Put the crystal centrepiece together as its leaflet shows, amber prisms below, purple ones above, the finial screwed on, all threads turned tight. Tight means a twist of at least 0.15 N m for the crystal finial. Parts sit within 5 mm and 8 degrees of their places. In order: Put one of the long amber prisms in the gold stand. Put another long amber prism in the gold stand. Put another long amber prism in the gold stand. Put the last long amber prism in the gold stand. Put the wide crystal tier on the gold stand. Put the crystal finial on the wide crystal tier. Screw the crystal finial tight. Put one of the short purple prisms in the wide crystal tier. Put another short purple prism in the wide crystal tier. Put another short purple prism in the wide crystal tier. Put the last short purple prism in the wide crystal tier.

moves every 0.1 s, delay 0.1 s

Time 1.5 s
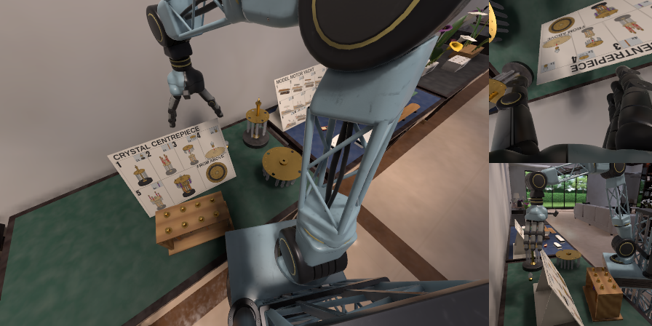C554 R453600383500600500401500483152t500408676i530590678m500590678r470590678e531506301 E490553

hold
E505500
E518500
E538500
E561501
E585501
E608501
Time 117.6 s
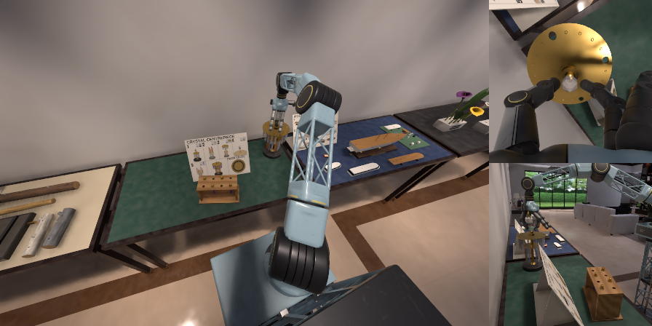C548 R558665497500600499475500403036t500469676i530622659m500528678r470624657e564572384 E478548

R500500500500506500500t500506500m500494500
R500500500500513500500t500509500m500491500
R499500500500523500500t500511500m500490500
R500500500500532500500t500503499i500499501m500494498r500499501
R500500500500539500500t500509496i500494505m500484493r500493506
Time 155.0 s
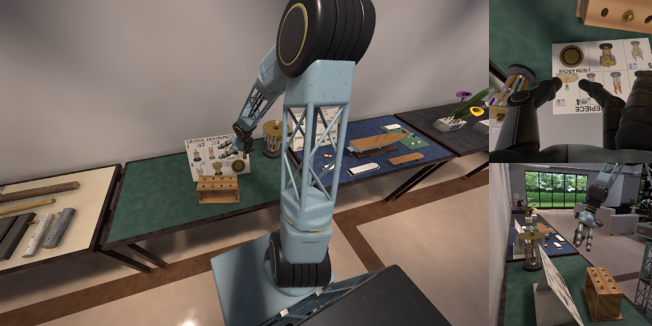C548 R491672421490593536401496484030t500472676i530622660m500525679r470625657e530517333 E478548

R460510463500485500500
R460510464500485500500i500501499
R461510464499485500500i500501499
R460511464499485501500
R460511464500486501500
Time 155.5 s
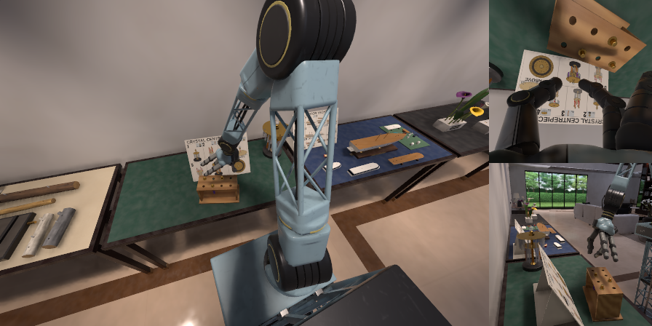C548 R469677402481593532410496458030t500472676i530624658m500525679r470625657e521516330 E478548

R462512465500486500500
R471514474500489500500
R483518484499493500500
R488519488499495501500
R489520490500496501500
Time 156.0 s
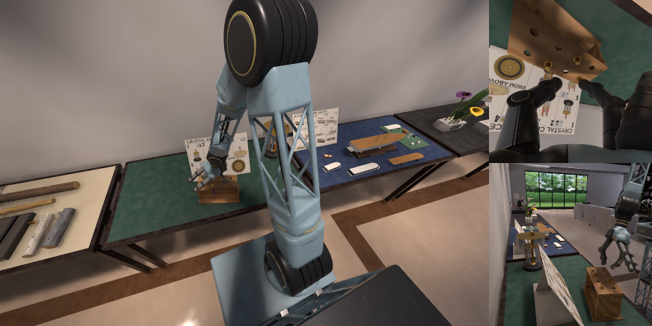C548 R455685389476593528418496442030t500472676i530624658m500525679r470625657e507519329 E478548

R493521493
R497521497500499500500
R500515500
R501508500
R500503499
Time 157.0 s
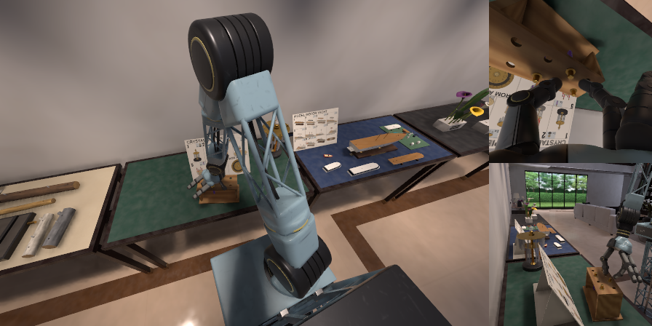C548 R453694388475593527420496441030t500472676i530624658m500525679r470625657e494524331 E478548

R500508501t500506500m500494500
R499511501m500494500e484508502
R500510501t500506499m500494499e484507501
R500508500t500506500m500494500
R500504500t500506500m500494500
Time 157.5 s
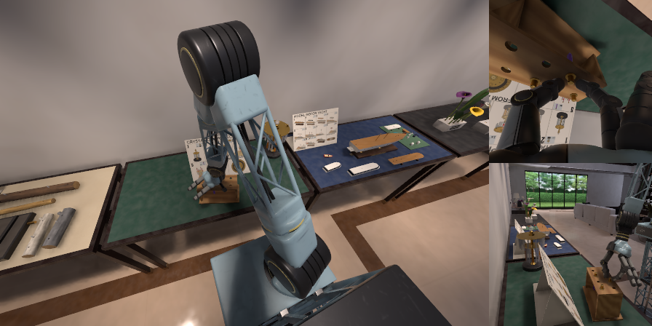C548 R453699388474593527420495440015t500479676i530623659m500517678r470625657e488527332 E478548

R500502500t500505500m500495500
Rt500502499m500497498
Rt500504498i500499500m500493497r500496503
Rt500505498i500494505m500491496r500493506
Rt500505498i500492507r500493506
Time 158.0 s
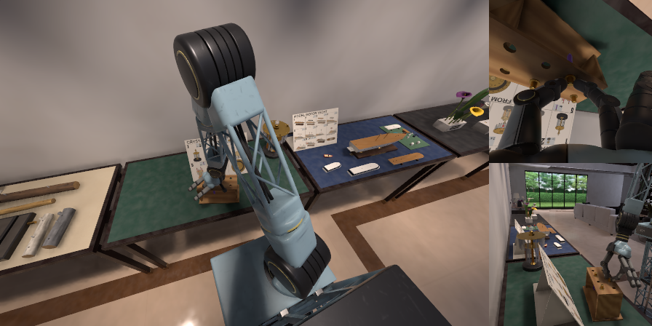C548 R453700388475593528420496440009t500482676i530618663m500515678r470621660e487527332 E478548

Ri500493505m500492497r500492506
Rt500503499i500497502m500496499r500492506
Ri500500499r500493505
Rt500502499i500499500r500494504
Rr500497502
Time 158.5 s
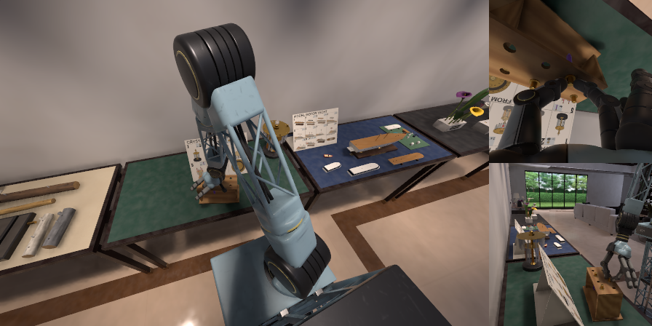C548 R453700388475593528420496440009t500482676i530612667m500515678r470611668e487527332 E478548

R500499500i500497502
R500492500
R500484500i500499501r500501499
R501479500
R500477500
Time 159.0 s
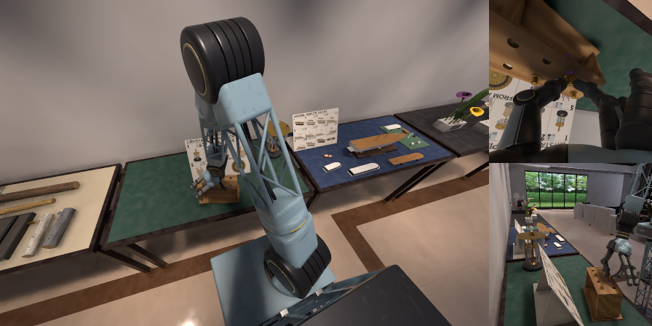C548 R453694388475593528420496441010t500482676i530610668m500515678r470610668e493524330 E478548

R500477500
R500477501
R500477500
R500477501
R500478500
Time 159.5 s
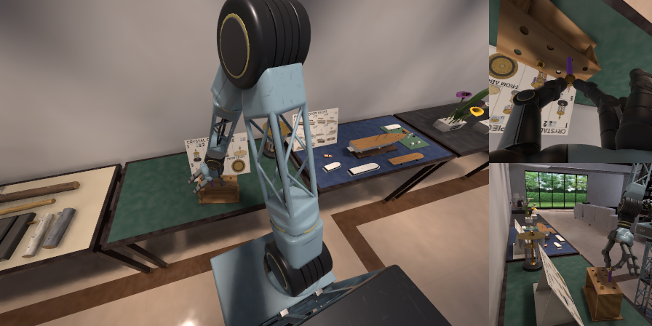C548 R453682388475593528420496441010t500482676i530610668m500515678r470610668e511517328 E478548

R500478501e527492494
R502474502e525491490
R502470503e525490486
R507468508500501500500e524491484
R512467516500503500500e521492482
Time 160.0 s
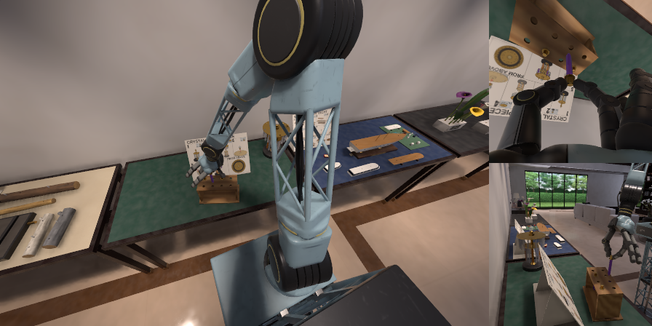C548 R454667390475593528419496441010t500482676i530610668m500515678r470610668e524512322 E478548

R519468525500504500500t500504499i500498501m500494498r500498501e517493483
R525475533499505500500i500497502m500493497r500496503e514496492
R530483539499506500500t500505498i500495503m500492497r500494504
R532489543500507500500t500506498i500493504m500491497r500492505
R533491543500507500500t500505498m500493497
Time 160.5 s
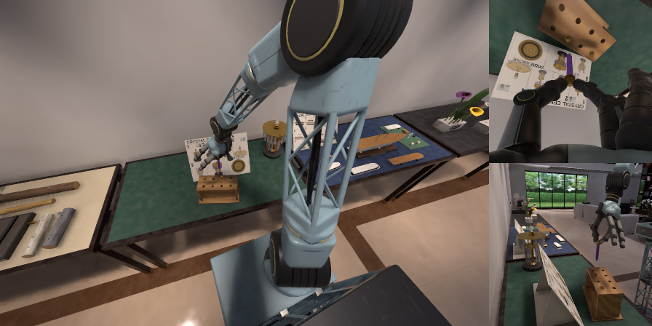C548 R468655407478593530414496449009t500482676i530605671m500514678r470605672e532511319 E478548

R533491542500507500500t500503499i500496502m500496498r500497501
R533491542501507500500i500501499r500502498
R533491542501507500500i500505497m500496499r500506497
R532491542501507500500i500506496r500507496
R533491542500507500500i500506497r500505497
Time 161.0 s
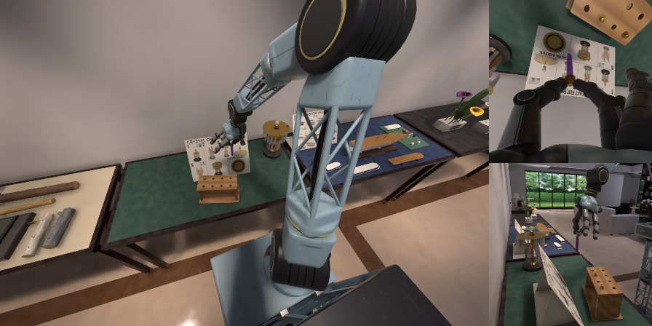C548 R486650430481593532408495460009t500482676i530606671m500515678r470607670e539514327 E478548

R533491543500507500500
R533491543501507499500
R533491542501507499500i500501499r500502499
R532491542501507500500
R533491542501507500500
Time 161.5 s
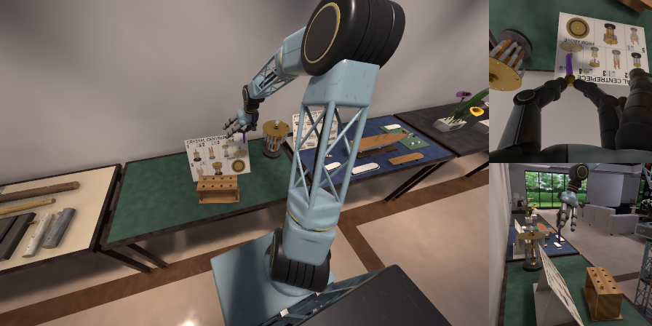C548 R504645453486593534404495472009t500482676i530610668m500515678r470610668e545519337 E478548

R533491542500507500500
R533490542500507500500
R533491542501507500500
R533492542501507499500
R532491542501507499500
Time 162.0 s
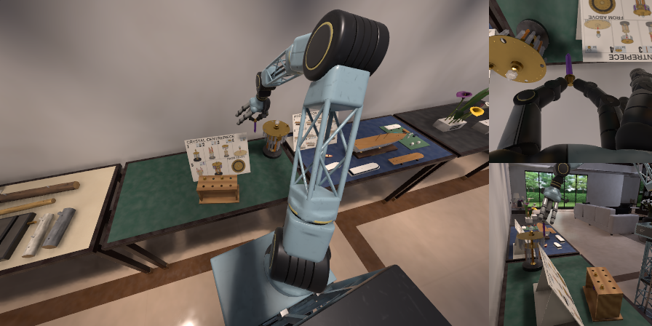C548 R521641475490593535401495485009t500482676i530610668m500515678r470610668e549527348 E478548

R532491543501507500500
R533491542501507500500i500499501m500494498r500499501
R533491542501506500500m500495498
R532491542501506500500
R533492542501507499500
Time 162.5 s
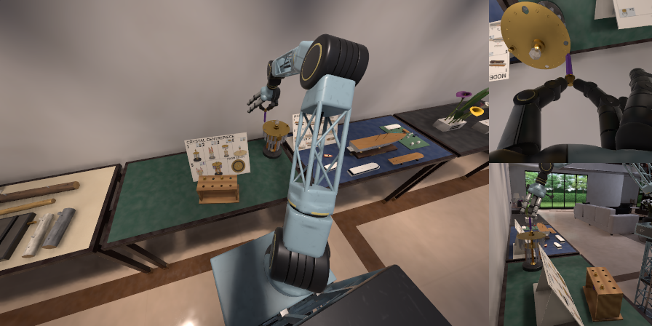C548 R539636498494593536400495497009t500482676i530609669m500515678r470610669e554539362 E478548

R533494543501507499500m500495498r500500499
R530501540501507500500t500504499i500499501m500494498
R526515533501506500500i500497502m500493497r500498501
R519525524501504500500t500505498i500496502m500492497r500494503
R510526512501502499500i500496502m500491497r500493504
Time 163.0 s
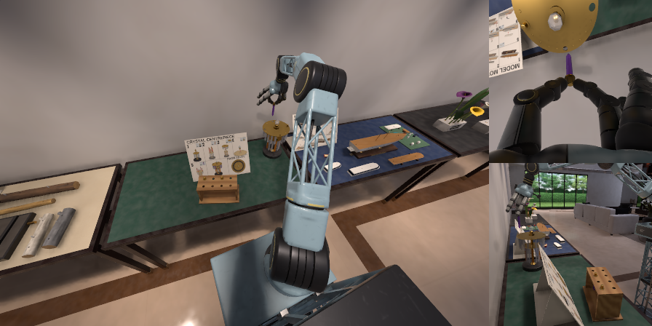C548 R553640516498593536400495507009t500482676i530607670m500514678r470607670e556557377 E478548

R503521504i500494503r500492505
R500514499t500505498i500493504r500494504
R500508499i500493504m500493497r500494503
R500503500t500503499i500497501m500496498r500498501
Rt500502499i500504498r500505497
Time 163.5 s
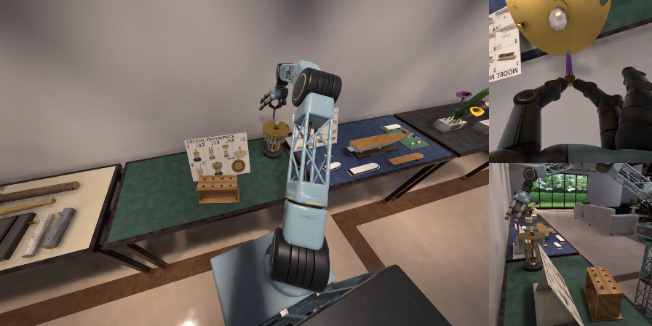C548 R555647517499593537400496508009t500483676i530598675m500514678r470597675e556559378 E478548

Ri500508495r500509495
Ri500509495r500509495
hold
Ri500505497r500504497
hold
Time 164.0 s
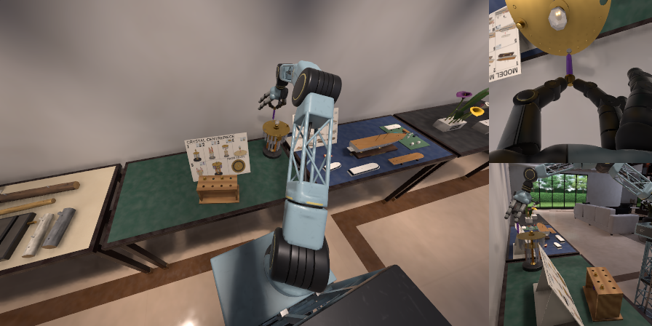C548 R554647518499593537400496508009t500482676i530608669m500515678r470607670e556559379 E478548

hold
R500506499501500501500
R500512498
R500516498501500501500
R500518499
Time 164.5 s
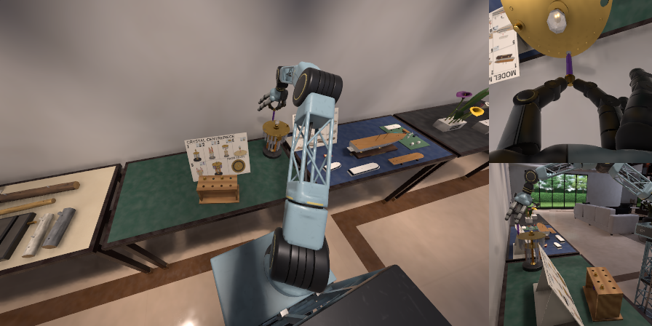C548 R554651517498592538400495508009t500482676i530610668m500515678r470609668e557559378 E478548

R500524499
R500529500
R500532500
R500531499
R500525499
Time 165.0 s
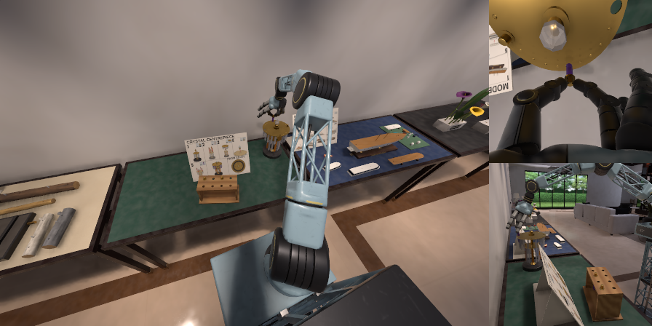C548 R554666517498592538400494508009t500482676i530610668m500515678r470609668e558564381 E478548

R500518500
R500512500
R500507499
R500502499
hold
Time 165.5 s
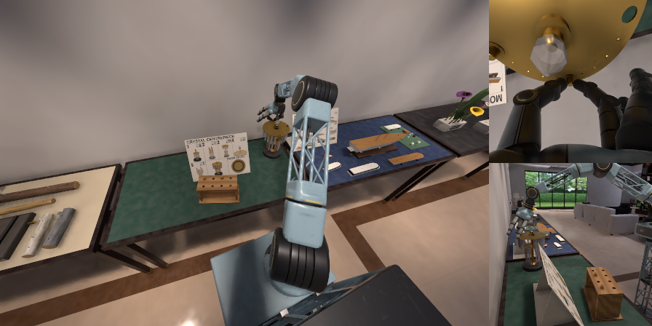C548 R554672517498592539400494508009t500482676i530610668m500515678r470609668e558566383 E478548

hold
R500500500
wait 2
Rt500501500m500498500r500501500
R500500500501500500500t500499500m500499500r500499500
Rm500501500r500499500
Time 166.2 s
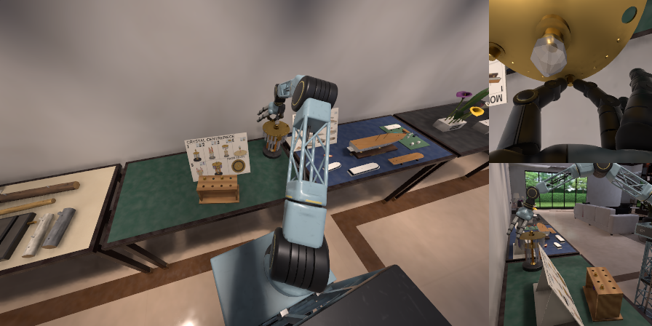C548 R554672517498592539400494508010t500482676i530610668m500515678r470610668e558566383 E478548

R500499500t500499500
R500492500t500499500m500501500r500501500
R500482499t500498500m500501500
R498469497t500495500i500502499m500506500r500502499
R494464492499499500500t500491500i500508494m500509500r500508495
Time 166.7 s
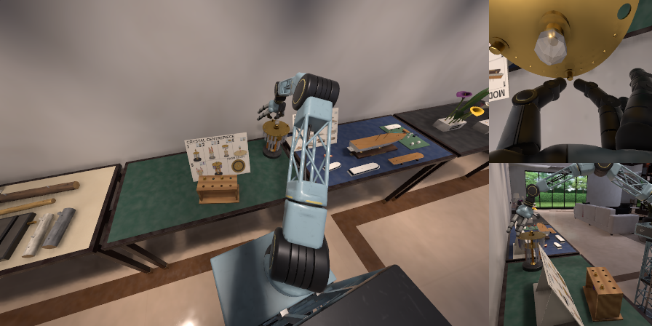C548 R554665517498592540400494508015t500479676i530610668m500517678r470609668e558563380 E478548

R483473478499497500500t500493500i500511492r500511493
R472488464499495500500i500511492m500505500r500510493
R467499457500494500500i500508494r500507494
R466504457500493500500r500504496
R467507457499493500500i500501498
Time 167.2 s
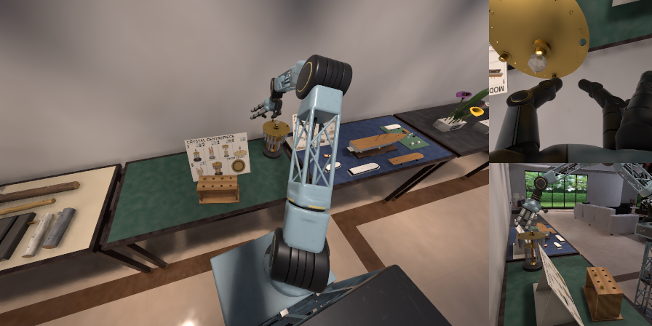C548 R541659499495592539400495499029t500473676i530624658m500525678r470619662e555546368 E478548

R467506457499494500500r500505496
R466506456499494500500i500501499
R466506456499494500500i500503497r500505496
R467507457499493500500i500503497
R467507457499493500500i500505496
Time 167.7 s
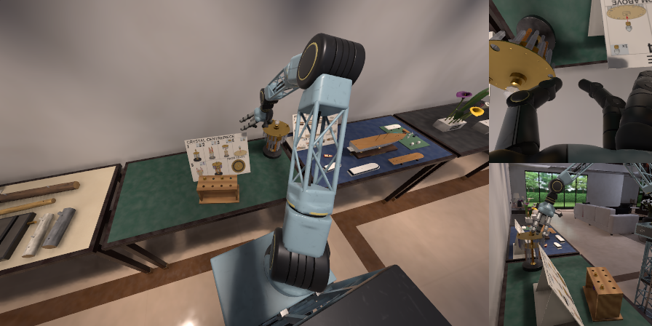C548 R523663476491592538401495487030t500472676i530620661m500525678r470624658e549533357 E478548

R467507457499494500500
R466507457499494500500i500505496r500502498
R467507457499493500500i500504496
R467507456499493500500i500502498
R468506456499494500500
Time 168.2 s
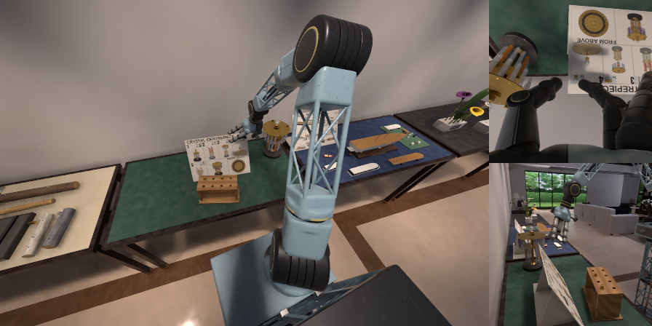C548 R505667453487592537403496476030t500472676i530625657m500525678r470623659e543525347 E478548

R467506457499494500500
R467507457499493500500
R467507457499493500500
R467507457499494500500
R467507457500494500500
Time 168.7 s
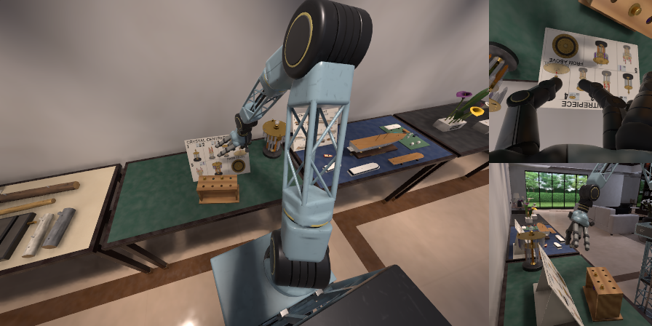C548 R487670430483592534407496465030t500472676i530625656m500525678r470623659e534520338 E478548

R467507457500494500500
R468508457499493500500
R471513461499494500500
R474518466499495500500
R479525473499496500500
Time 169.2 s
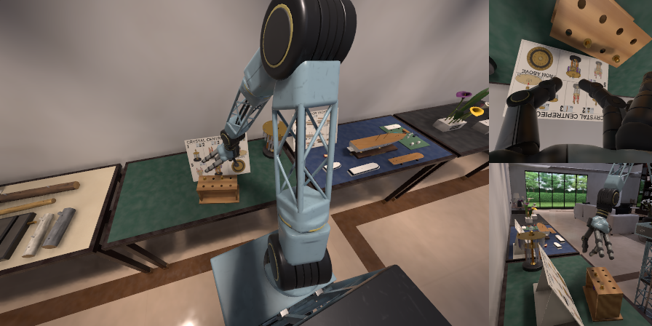C548 R472675411479592533411496456030t500472676i530625656m500525678r470623659e524517333 E478548

R485532480500497500500
R491535487500498500500
R495531493
R498523497
R500514499
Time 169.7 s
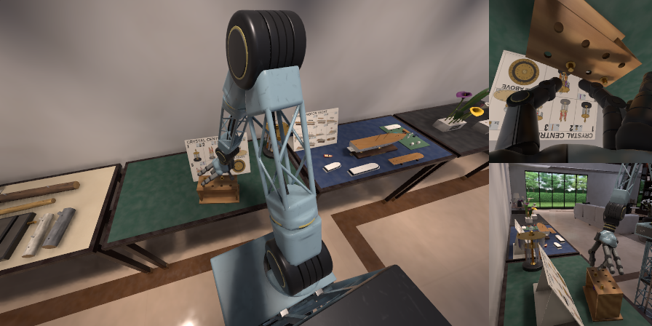C548 R466691403478592531412496452030t500472676i530625656m500525678r470623659e509523338 E478548

R500508499
hold
hold
hold
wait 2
R501505500t500503500m500497500r500502498
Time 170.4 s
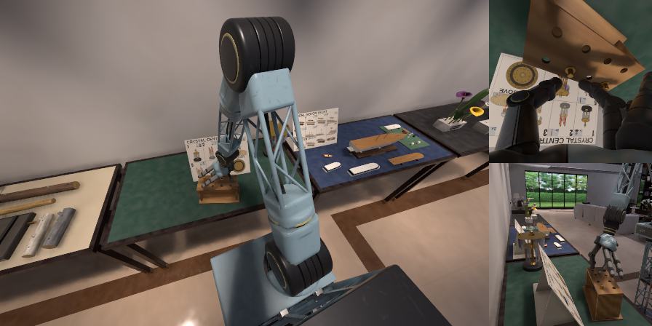C548 R466694402478592532412496452030t500472676i530625656m500525678r470623659e505525340 E478548

R501509499t500505500m500494500
R501511499
R500510500t500505500m500494500
R501507500t500505500m500494500
R500505500t500505500m500494500
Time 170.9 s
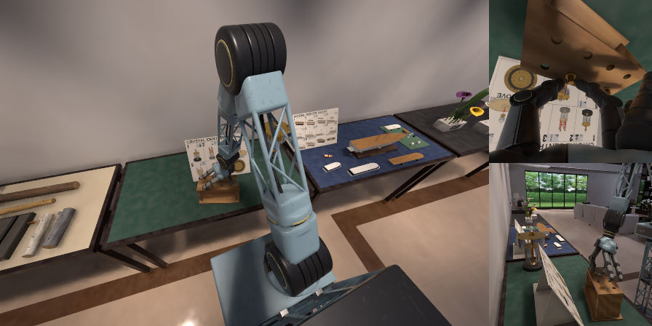C548 R466699402478592531412496452016t500478676i530625656m500518678r470622659e502528343 E478548

Rt500505500m500495500
Rt500505500
Rt500501500m500497499
Rt500503499i500497503m500493497r500501499
Rt500504498i500493506m500489496r500496503
Rt500505498i500493506m500490496r500492506
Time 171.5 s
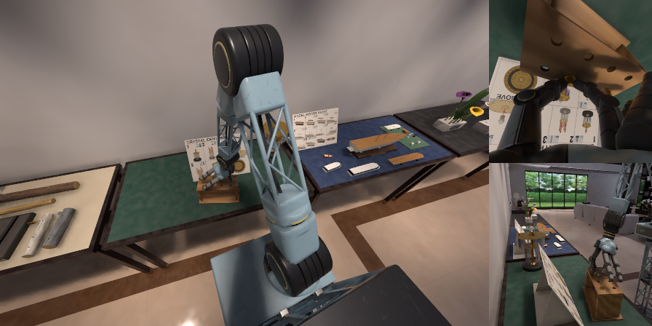C548 R466700402478592532412496452010t500482676i530625657m500515679r470622660e501528343 E478548

Rt500506498i500493506m500490496r500492506
Ri500492506r500495504
Ri500492506r500499501
Rt500505498i500492506m500492497
R500499500t500503499i500495504m500495498r500502498
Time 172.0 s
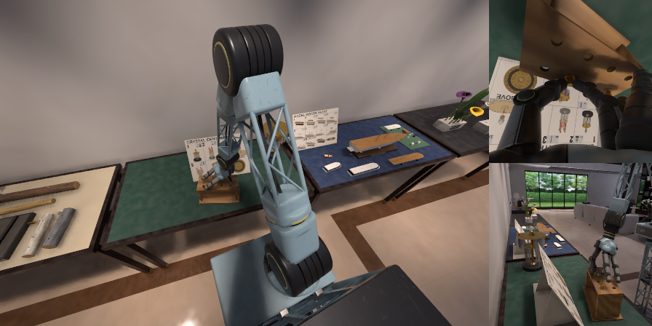C548 R466700402478592532412496452008t500482676i530612667m500513678r470609670e501528343 E478548

R500492500i500499500r500504497
R500483500i500505496r500506496
R501471500i500505496
R501462500i500500499r500506495
R500456500
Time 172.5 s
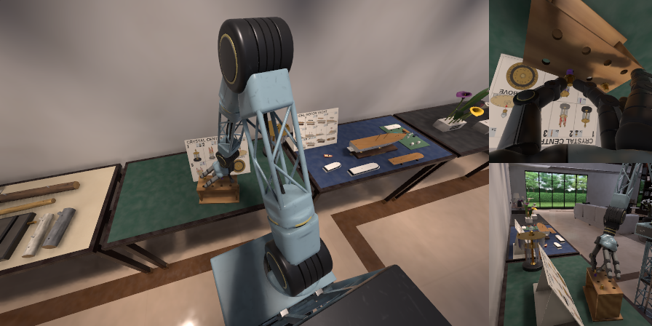C548 R466691402478592532412496452009t500482676i530613666m500514678r470613666e509522336 E478548

R501455501
R504455506i500499501m500494498r500496502e534482475
R508457512499502500500t500504499i500498502m500493498r500494504e530486477
R516464522499504500500t500505498i500496503m500492497r500492505e527491487
R524473532500506500500i500493504m500491497r500492505
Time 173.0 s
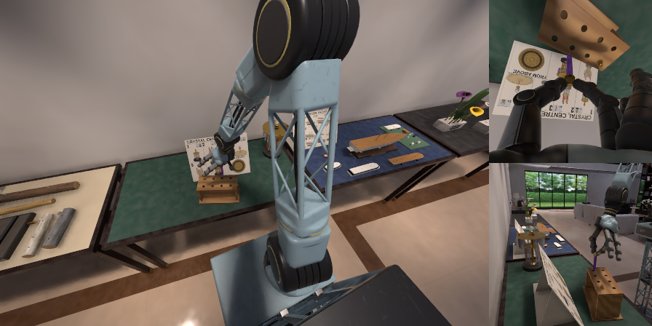C548 R468667405479592532411496454009t500482676i530609669m500514678r470611667e525513324 E478548

R530482540500507500500t500506497i500493504r500492505
R532486542500507500500t500506498i500493504r500492505
R533487542500508500500t500505498i500493503m500492497r500492504
R533487541500508500500t500503499i500498501m500494498r500498501
R533487542500508500500t500502499i500505497m500495498r500504497
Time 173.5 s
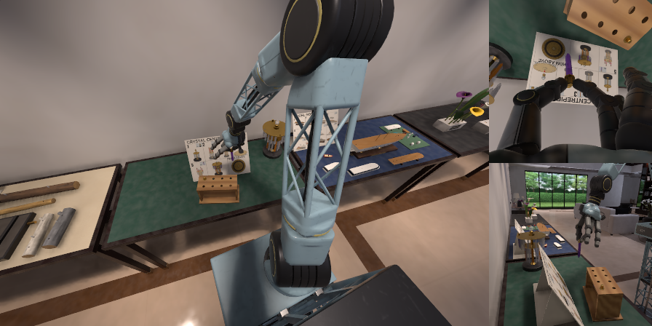C548 R485658426483593534406496466008t500482675i530598674m500514679r470599674e534515328 E478548

R533487542501508500500i500509495r500508495
R533488542501508500500t500503499i500508495r500508495
R533488542501508500500
R533488542500508500500i500504498r500504498
R533487542500508500500
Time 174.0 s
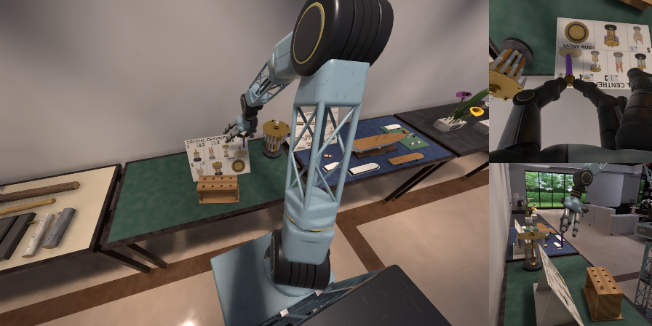C548 R503652449488592536402495480009t500482676i530607669m500514679r470607669e540519337 E478548

R532487541501508499500
R533487541501508499500
R532487541501508500500
R533487542501508500500
R533488542501508500500
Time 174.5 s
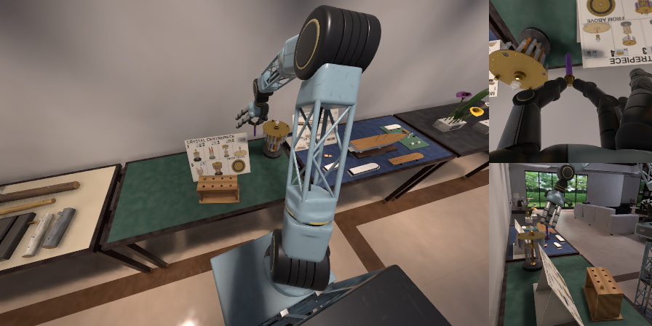C548 R521645471494593537400495494009t500482676i530610668m500514679r470609668e544525347 E478548

R532489542501508500500
R531493540501508499500
R528499535500507499500
R517508523
R509516511501502500500
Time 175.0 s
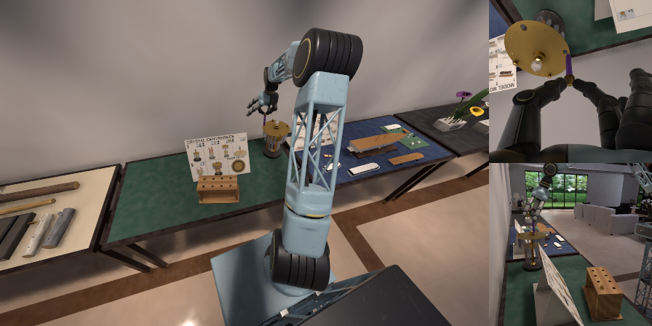C548 R537642491499593537400496507009t500482676i530610668m500514679r470609668e547535359 E478548

R503515502t500504499i500498501m500493498r500498501
R500510499t500503499m500495498r500499501
R499504499i500499500
Ri500501499r500501500
Ri500502499r500501499
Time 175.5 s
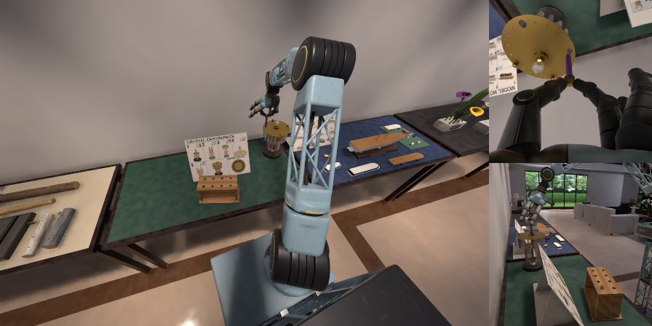C548 R538647492499593538400496508009t500482676i530608669m500514679r470609669e547537361 E478548

hold
hold
R499506500501500501500
R498512499502500502500
R498517499
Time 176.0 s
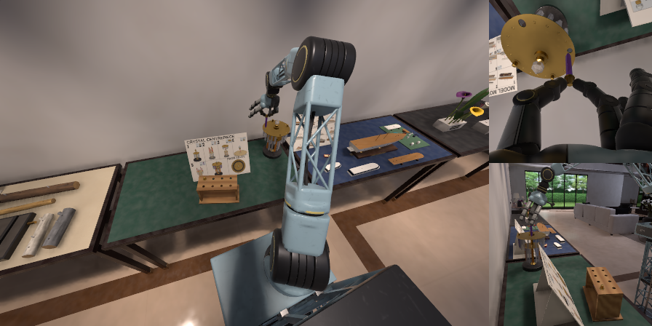C548 R538649493498592539400495508009t500482676i530610668m500514679r470609668e548537361 E478548

R499519499
R500524500
R500529500
R500532499
R500531499
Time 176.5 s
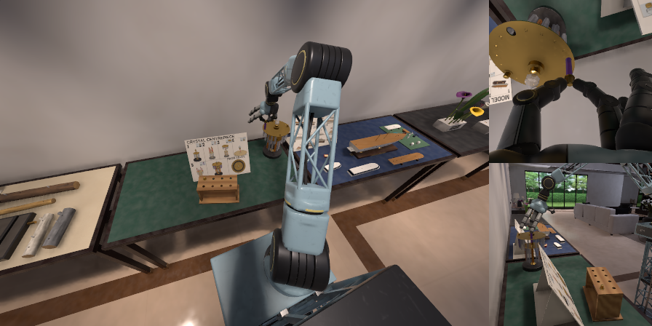C548 R537660493498592540401494508009t500482676i530610668m500514679r470609668e548540364 E478548

R500525500
R500518500
R500512500
R500507499
R500503499
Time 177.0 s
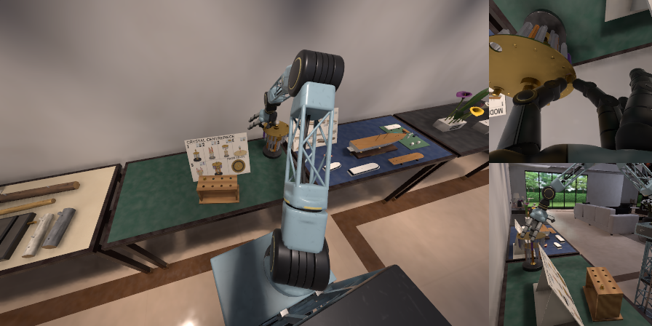C548 R537672493498592540401494508009t500482676i530610668m500514679r470609668e548545369 E478548

hold
hold
Rt500504499i500498501m500493497r500498501
Rt500505499i500496503m500492497r500496503
Ri500493504m500491497r500494504
Rt500506498i500492504m500490496r500493504
